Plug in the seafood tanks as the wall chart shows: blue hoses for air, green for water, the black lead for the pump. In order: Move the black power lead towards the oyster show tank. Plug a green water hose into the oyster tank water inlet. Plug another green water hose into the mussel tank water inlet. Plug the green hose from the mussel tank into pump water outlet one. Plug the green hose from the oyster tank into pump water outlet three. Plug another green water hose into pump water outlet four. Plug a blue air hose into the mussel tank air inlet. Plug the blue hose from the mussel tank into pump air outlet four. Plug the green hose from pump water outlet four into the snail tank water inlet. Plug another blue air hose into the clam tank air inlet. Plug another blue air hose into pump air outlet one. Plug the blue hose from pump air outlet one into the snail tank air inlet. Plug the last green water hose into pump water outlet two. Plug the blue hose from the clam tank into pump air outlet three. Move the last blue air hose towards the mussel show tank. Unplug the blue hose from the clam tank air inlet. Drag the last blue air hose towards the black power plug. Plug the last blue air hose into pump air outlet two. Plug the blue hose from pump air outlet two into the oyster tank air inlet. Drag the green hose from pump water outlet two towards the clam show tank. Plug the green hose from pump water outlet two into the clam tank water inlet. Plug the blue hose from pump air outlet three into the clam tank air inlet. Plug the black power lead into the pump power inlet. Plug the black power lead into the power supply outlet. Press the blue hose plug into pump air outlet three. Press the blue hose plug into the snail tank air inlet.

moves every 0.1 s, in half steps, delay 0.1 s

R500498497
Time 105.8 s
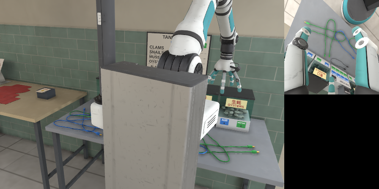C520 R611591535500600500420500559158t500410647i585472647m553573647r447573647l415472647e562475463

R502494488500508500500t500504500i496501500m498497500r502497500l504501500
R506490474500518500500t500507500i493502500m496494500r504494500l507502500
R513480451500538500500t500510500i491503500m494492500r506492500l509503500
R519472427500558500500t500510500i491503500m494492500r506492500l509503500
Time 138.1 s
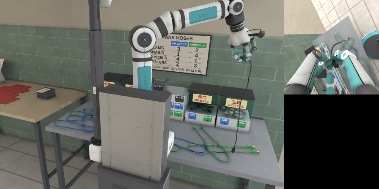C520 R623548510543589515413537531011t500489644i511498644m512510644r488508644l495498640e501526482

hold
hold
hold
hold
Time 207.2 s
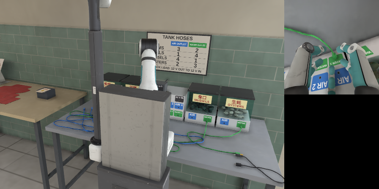C520 R518667635511596527510472595054t500465646i533490646m520528647r479529647l468490646e511543538

hold
hold
R516500484502504501500
R534500469500512503500
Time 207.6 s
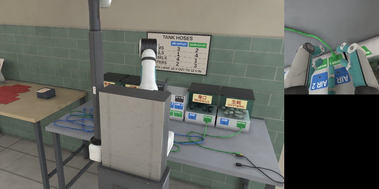C520 R518666635510596526511473596053t500466646i533490646m520528647r480528646l468490646e511543538

R559500448499520507500
R579502431499528510500
R591504417497532510500
R593504414497534510500
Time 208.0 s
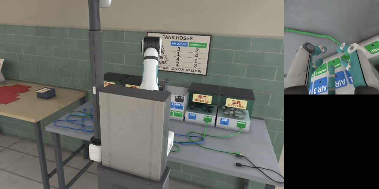C520 R529667625509597524525474593053t500466646i533490646m520528647r480528646l468490646e515540532

R596504413495534509500
R596506413495534509500
R596506413495534509500
R594504412495534509500
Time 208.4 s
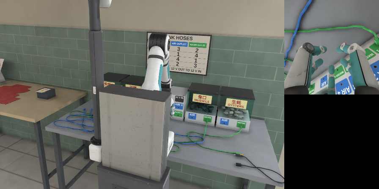C520 R547668608508598520547479586053t500466646i533490646m520528647r480528646l468490646e523536524

R594504412495534506500
R596504413495536506500
R596504413495536506500
R596504413495534506500
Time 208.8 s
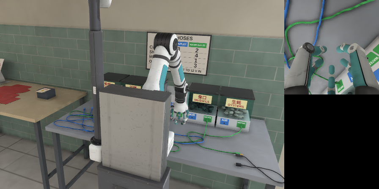C520 R570670587505599515572486568053t500466646i533490646m520528647r480528646l468490646e530534517

R596506413493534505500
R596506413493536505500
R596504413493536505500
R596504413493534505500
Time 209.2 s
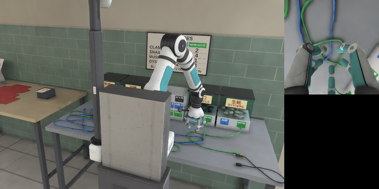C520 R591671568503599510588492547053t500466646i533490646m520528647r480528646l468490646e539535512

R596506413493534505500
R595506415493536502500
R593508416493534502500
R591510420493532502500
